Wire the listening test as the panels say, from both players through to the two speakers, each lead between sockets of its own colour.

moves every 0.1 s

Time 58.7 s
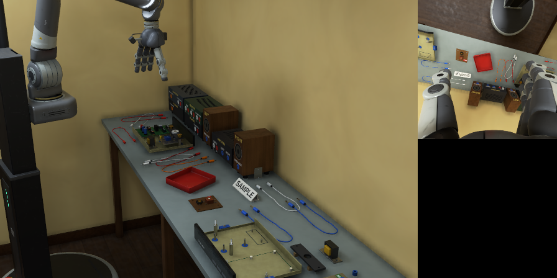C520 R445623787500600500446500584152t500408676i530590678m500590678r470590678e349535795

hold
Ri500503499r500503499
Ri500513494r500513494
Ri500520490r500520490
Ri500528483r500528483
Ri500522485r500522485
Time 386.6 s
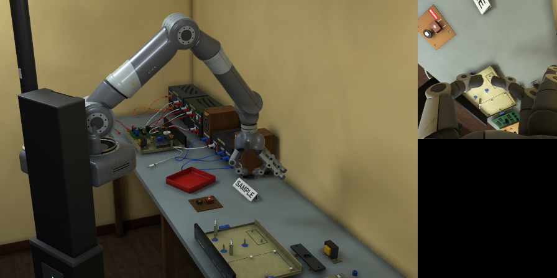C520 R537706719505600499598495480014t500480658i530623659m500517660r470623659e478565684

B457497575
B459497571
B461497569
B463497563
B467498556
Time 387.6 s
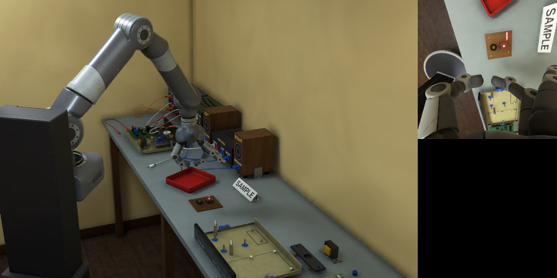C520 R484706737505600501598494519014t500480658i530623659m500517660r470623659e442565681

B496499509
B504499508
B513499516
B522500529
B531501542
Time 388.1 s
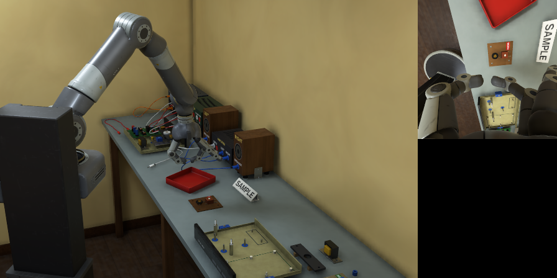C520 R479706748505600502597495524014t500480658i530623659m500517660r470623659e440565687

R498500502 B540501552
B547502559
B553503568
R498501501 B559504574
R498500501 B563505577
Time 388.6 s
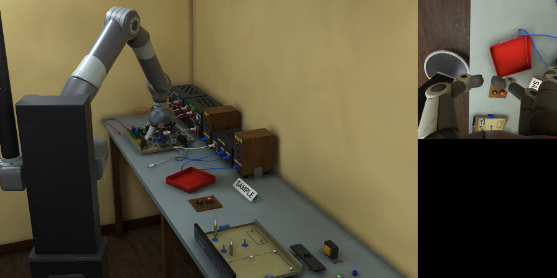C520 R450706794505600502589495546014t500480658i530623659m500517660r470623659e426565724

B566506580
B568506581
R499500500 B568506578
B566506576
B563506573
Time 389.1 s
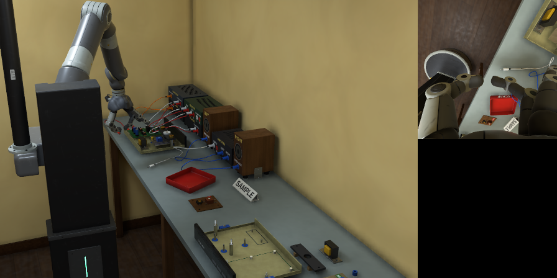C520 R396706843504600503570495571014t500480658i530623659m500517660r470623659e395565768

B559505567
B554504559
B548504552
R501499499 B540503544
R501499499 B531502533
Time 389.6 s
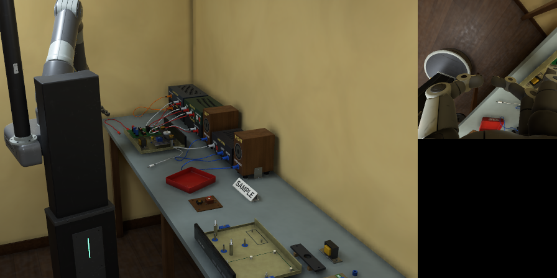C520 R351706866503600504554495584014t500480658i530623659m500517660r470623659e363565795

B523502523
B513502514
R502500500 B506502504
R503499499 B507502494
B517501484
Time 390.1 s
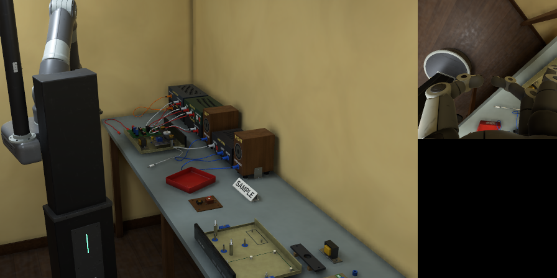C520 R344706871503600505552494585014t500480658i530623659m500517660r470623659e356565801

B528501471
B538500457
R501501501 B547499445
B554497436
B560496431
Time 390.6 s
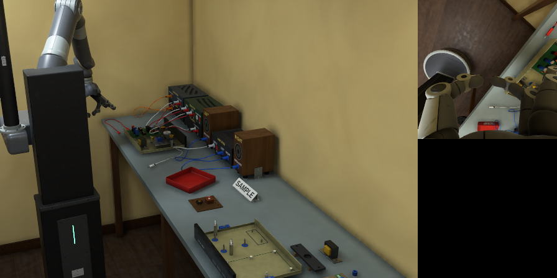C520 R358706893504600504565494576014t500480658i530623659m500517660r470623659e357565820

R500501501 B564496429
B566495428
R501500500500501500500 B566495427
B564495431
R500500500 B560495436
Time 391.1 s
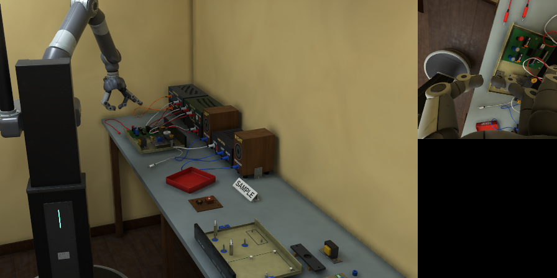C520 R386706921505600503583495556014t500480658i530623659m500517660r470623659e367565850

B555495443
B548496452
B539497462
R499499499 B530497472
R498499499 B519498483
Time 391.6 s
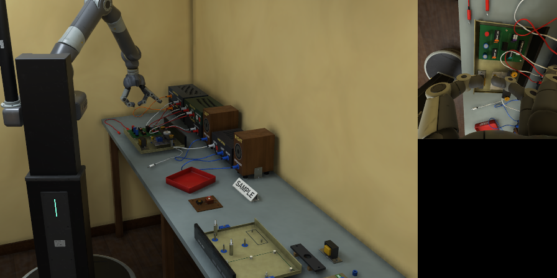C520 R407706935505600502591495542014t500480658i530623659m500517660r470623659e378565869

R498499500500499500500 B508498495
hold
hold
hold
hold
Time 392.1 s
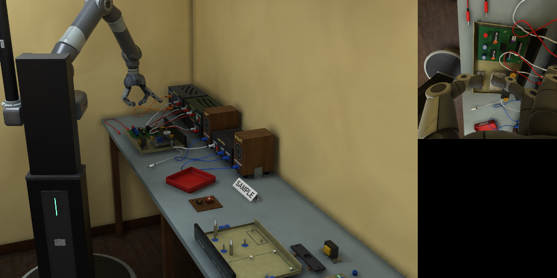C520 R407706936505600502590495543014t500480658i530623659m500517660r470623659e379565871

hold
hold
R497498498 B500500500
R492497496
R481499491
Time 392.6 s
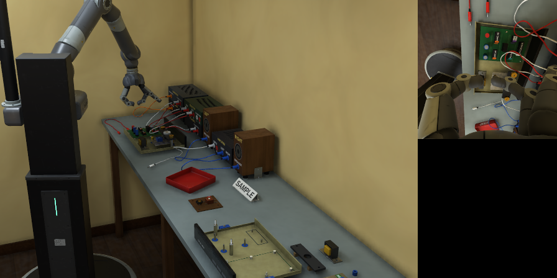C520 R404705934505600502590495543014t500480658i530623659m500517660r470623659e378564870

R469504485499500501500
R459514479498500502500
R452526474497501503500
R452534473496502504500
R454538473495501505500
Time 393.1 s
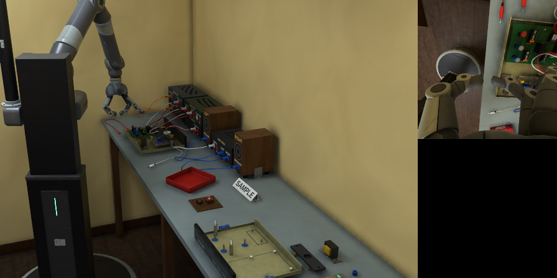C520 R381718921500600497591501541014t500480658i530623659m500517660r470623659e370563873

R457543474495501506500
R461546475495501506500
R468546479496501505500
R478543484497501504500
R490535490498501503500
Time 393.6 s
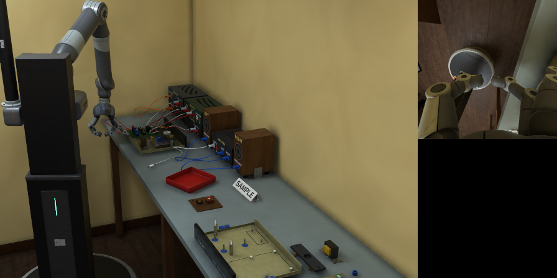C520 R363742910491599489591513539014t500480658i530623659m500517660r470623659e370578886

R499527496e512524510
R503516500e509515505
R504508501500500500500
R504503501
R504501501
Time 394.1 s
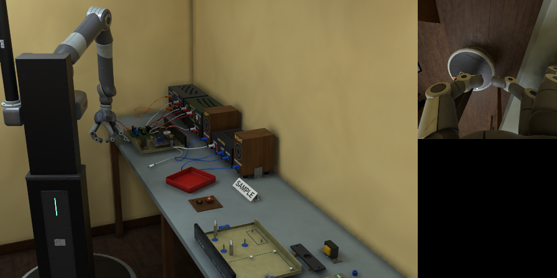C520 R365749910490599488591514539014t500480658i530623659m500517660r470623659e373586889

R507499502
R509499503
R510500504
R511500505r500502498
R513500506r500503497
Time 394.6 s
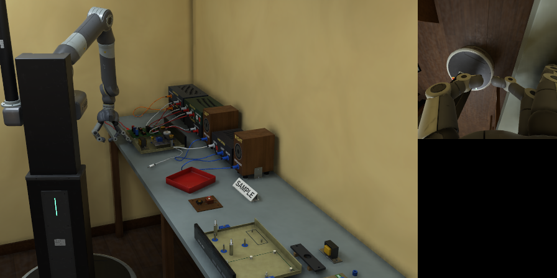C520 R368748911491599488591513539014t500480658i530618663m500517660r470617664e376586889

R515500506
R514501506i500509491r500508493
R513502506i500512489r500512490
Ri500517484r500514488
Ri500516485r500514487
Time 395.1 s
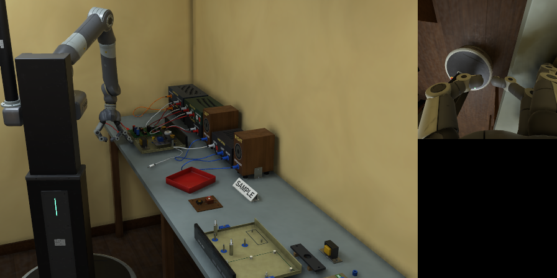C520 R371748912491599488591513539014t500480658i530614666m500517660r470614666e376586888

Ri500517484r500515486
Ri500516484r500515486
Ri500517483r500516485
Ri500517483r500517484
Ri500517482r500517483
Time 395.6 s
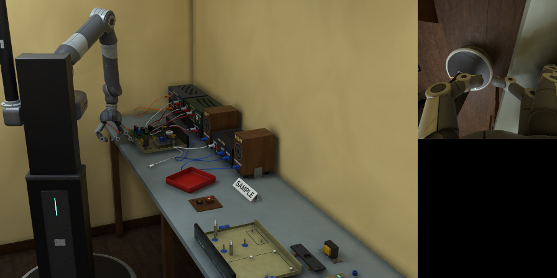C520 R371749912490599488591514539014t500480658i530619662m500517660r470618663e378587888

R506499503i500516483r500516483
Ri500515483r500516483
Ri500514483r500515483
Ri500514483r500515483
Ri500513484r500515482
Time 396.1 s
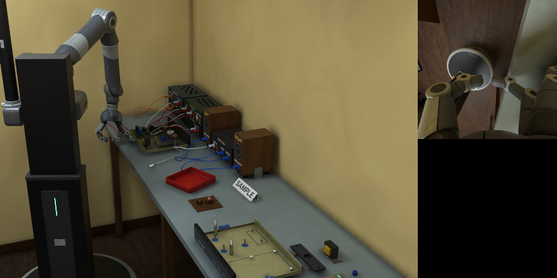C520 R371749912489599487591516539014t500480658i530625657m500517660r470624658e379588888

Ri500511486r500515482
Ri500511485r500516480
Ri500511485r500514482
Ri500511485r500514482
Ri500510486r500514482
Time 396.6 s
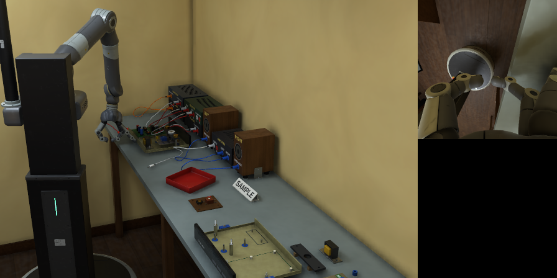C520 R371749912488599487591516539014t500480658i530629653m500517660r470628654e379588888

Ri500509487r500513482
Ri500509487r500513483
Ri500508488r500512484
Ri500508488r500512484
Ri500507489r500511484
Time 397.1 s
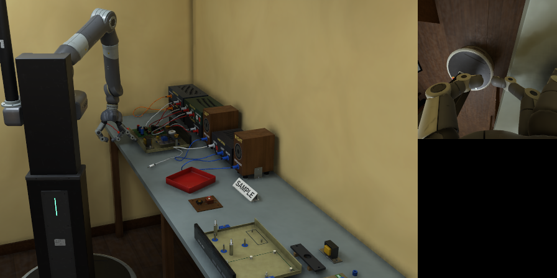C520 R372749912489599488591515539014t500480658i530631650m500517660r470630652e379588888

Ri500507489r500511485
Ri500507489r500511485
Ri500506490r500511485
Ri500506490r500510485
Ri500505491r500510486
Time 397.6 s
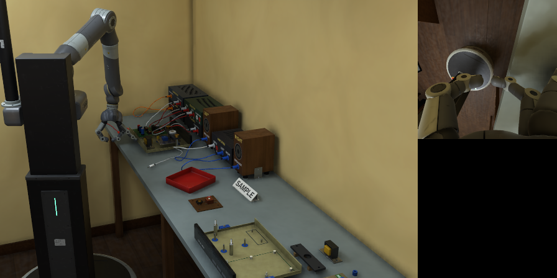C520 R372749912489599488591515539014t500480658i530632649m500517660r470631651e379587888

Ri500505491r500510486
Ri500505492r500510486
Ri500504492r500509487
Ri500504493r500509487
Ri500504493r500509487
R500499500i500503493r500509488
R495498498i500497502
R492496496i500494506r500508489
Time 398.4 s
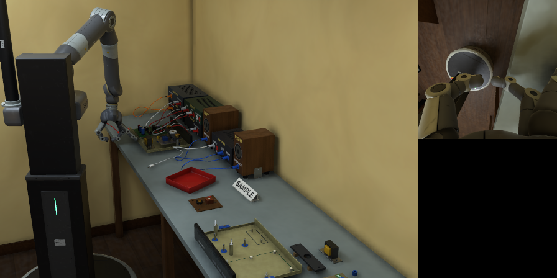C520 R371748912490599488591514539014t500480658i530631650m500517660r470634647e378587888

R494494495i500494506r500501498
R499487492500501500500i500498502r500494507
R504477485500503500500i500501499r500492508
R514471474500508498500i500503497r500494506
R527471463500516497500r500495505
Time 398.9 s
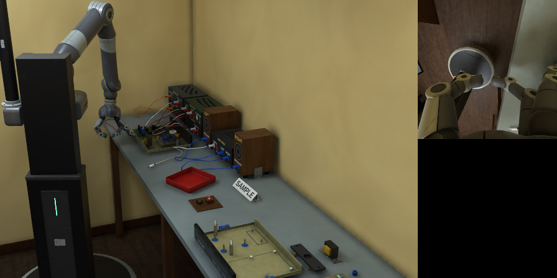C520 R373739905491599489593512533014t500480658i530622659m500517660r470627654e377576882

R537476456501521497500
R544483454500524496500r500498502
R547490455500526495500
R548495457499526495500
R549500458498526495500
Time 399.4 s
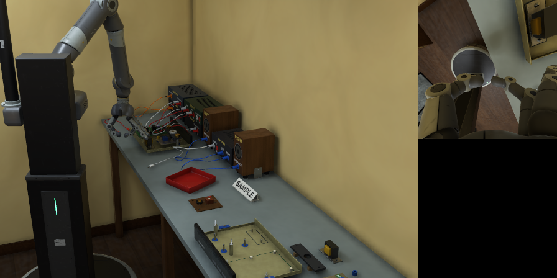C520 R396731881495600494599504488014t500480658i530622659m500517660r470624657e386566866

R550504459498526495500
R550507460498526495500
R550511461498525495500
R548515463497523496500
R544519468497519497500
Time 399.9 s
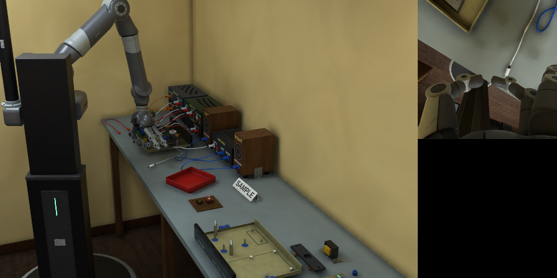C520 R424736859499600491582496443014t500480658i530622659m500517660r470625657e401571858

R536520474498514497500
R525519482499508498500
R516515489499504498500
R508510495
R503505499
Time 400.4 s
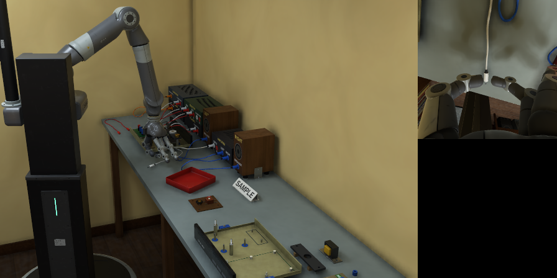C520 R437745850500599489572492431014t500480658i530622659m500517660r470625657e410581856

hold
hold
hold
R500502500
R499505499
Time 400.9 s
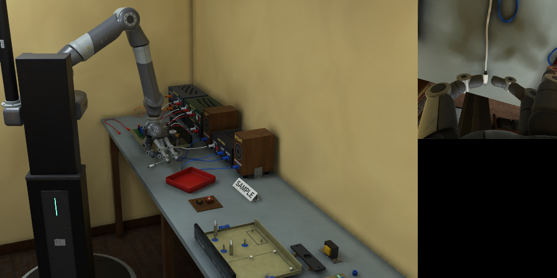C520 R437746850501599489572491432014t500480658i530622659m500517660r470625657e410581856

R499510498500499500500
R499515498
R499517499501499499500
R499516499t500504500i500503498m500496500
R500511499t500505500m500495500
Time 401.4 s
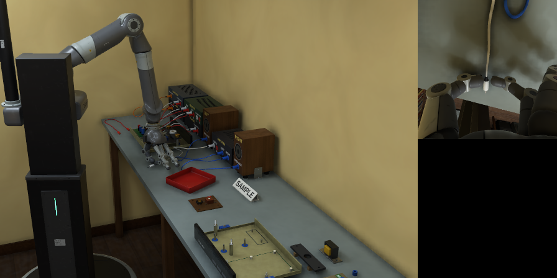C520 R437754849502599489573492433011t500481658i530623658m500516660r470625657e414588857

R500507500500500500500t500505500m500495500
R500503500t500504500m500495500
Rt500504500m500495500
Rt500504500m500495500
Rt500501500m500496500
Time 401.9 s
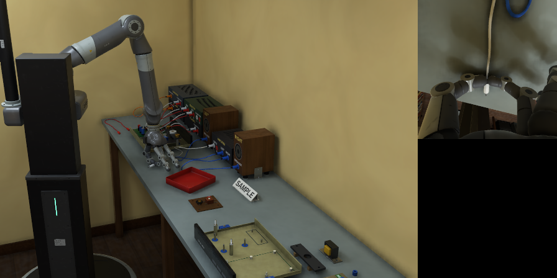C520 R437755849502599489573492433000t500487659i530625657m500510661r470625657e415589857

R500499500t500502498i500498502m500495497r500498501
R500498500t500503497i500494505m500494496r500495504
R500494500t500504498i500493506r500493506
R500489500t500504498i500492506m500494497
R500485500i500492506r500493505
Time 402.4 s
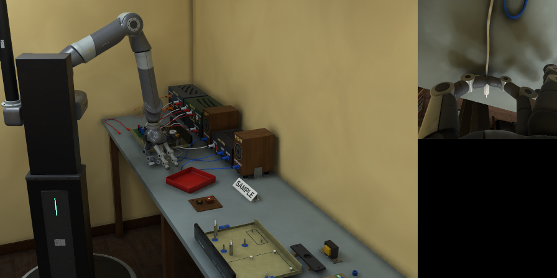C520 R437751849502599489573491433000t500487658i530617663m500509660r470618663e413587857

R500484500t500504498i500492506m500493496r500492505
R500486500t500505497i500492505m500492495r500492505e496488495
R500491500i500492505m500491495r500493505e498492495
R500495500t500506497i500493504r500494504
Ri500493504m500490494r500493504
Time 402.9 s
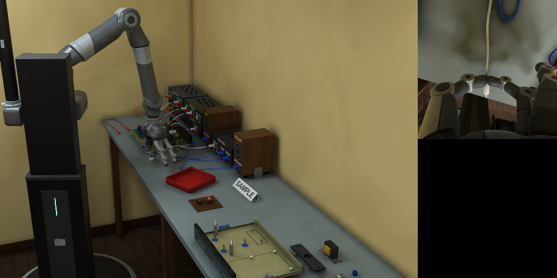C520 R437746849502599489573492433000t500487658i530605671m500509660r470607670e411581855

R500500500t500507496i500493504m500489493r500492504
Ri500493503m500488493r500492504
R500499500i500494503r500493504
R499495499500499500500
R497487497500497500500
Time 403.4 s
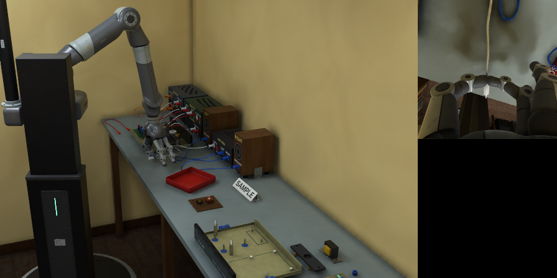C520 R437745849502599489574492434000t500487658i530597675m500508660r470597675e411581854

R495472493499492499500i500498501r500498501
R494458491499488499500
R493447492499483498500
R494440493499478497500
R497439499499472497500
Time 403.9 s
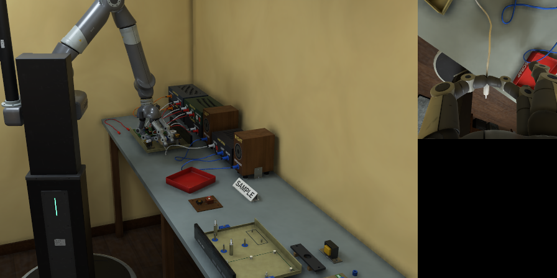C520 R434718845510599490591487460000t500487658i530595676m500508660r470596676e396559847

R501441507499467497500
R508449517499464496500
R515460527500462495500
R520475536501460496500
R523487542502460496500
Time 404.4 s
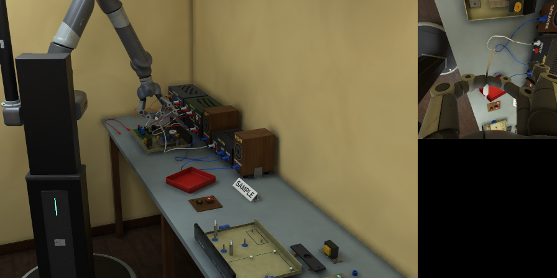C520 R441696859522598503593479529000t500487658i530595676m500508660r470596676e380544833

R525498546503461496500
R525506548504461497500
R525512549504462497500e546524480
R525516549505463498500e552532477
R524519548506464499500
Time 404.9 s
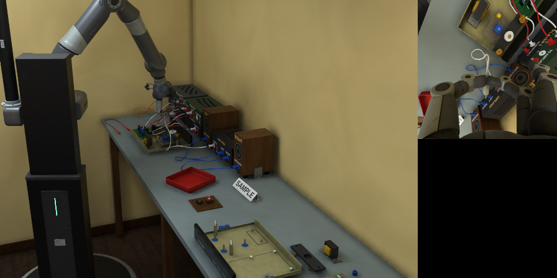C520 R454701885517596523549472582000t500487658i530595676m500508660r470596676e400554825

R522521547506466499500
R520523546506469499500
R519524546505470500500
R519525547505472501500
R518526547505474501500
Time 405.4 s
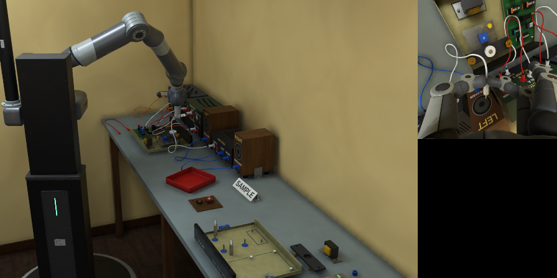C520 R464713911498593536497464593000t500487658i530595676m500508660r470596676e425584819

R516527547504475500500
R513526547503477500500
R510524543503481501500
R507519533503487500500
R505513523502492500500
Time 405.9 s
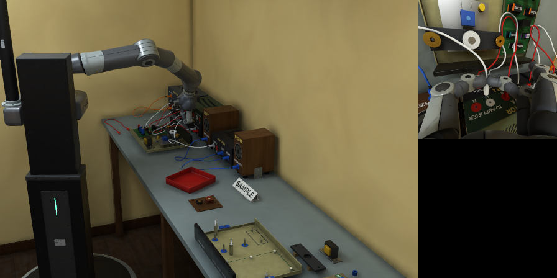C520 R470726933484592537465460585000t500487658i530595676m500508660r470596676e433614833

R502507514501496499500
R501504508
R501501503501500499500
hold
hold
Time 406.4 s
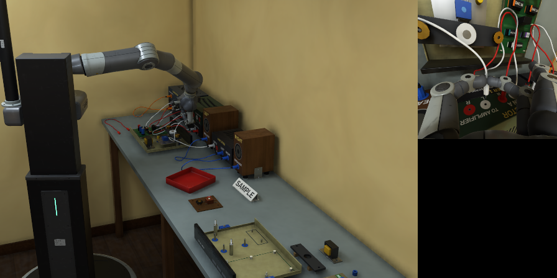C520 R470727936483591537463459583000t500487658i530595676m500508660r470596676e432619837

hold
Rm500489494r500499500
R502499501t500505497m500491495
R505499502m500492496
R505500502t500504498m500493496
R505500502m500494497
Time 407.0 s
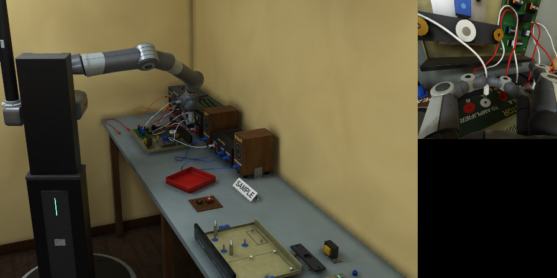C520 R472727936483591537463459583000t500487658i530595676m500508660r470594676e432620838

R505499502t500503498i500501500r500501500
R504499502i500502499m500495497r500503499
R504500503499501500500i500503498r500504498
R504501502i500504498r500504498
R504501502500500500500i500505498r500505498
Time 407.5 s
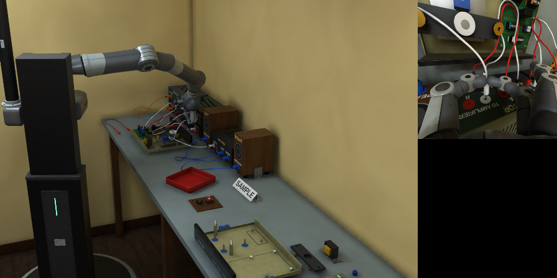C520 R474727938484592537463460584000t500487658i530598674m500508660r470598674e432622841

R503501502501500499500i500504498r500504498
R502498501501500497500i500503498r500503498
R502495500502501495500r500502499
R502494499503501494500i500502499r500502499
R503494499503501494500i500502499r500502499
